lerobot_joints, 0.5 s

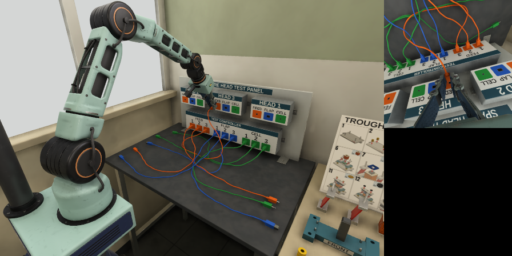R joints -13 29 -11 90 6 27 1, 714 46 233, 57 0 -82, 0 100 1, 13. Torso joints 373. Base. Camera -134 -508 570, 71 57 -41, 62 -79 -3
{"j1.pos": -12.7, "j2.pos": 28.8, "j3.pos": -10.7, "j4.pos": 89.8, "j5.pos": 5.7, "j6.pos": 27.1, "j7.pos": 0.9, "grip.pos": 9, "t1.pos": 372.6, "forward.pos": 0.0, "left.pos": 0.0, "turn_left.pos": 0.0}

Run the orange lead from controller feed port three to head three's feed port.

{"j1.pos": -12.3, "j2.pos": 31.2, "j3.pos": -10.7, "j4.pos": 85.8, "j5.pos": 5.6, "j6.pos": 28.5, "j7.pos": 0.9, "grip.pos": 0, "t1.pos": 372.6, "forward.pos": 0.1, "left.pos": 0.0, "turn_left.pos": 0.0}
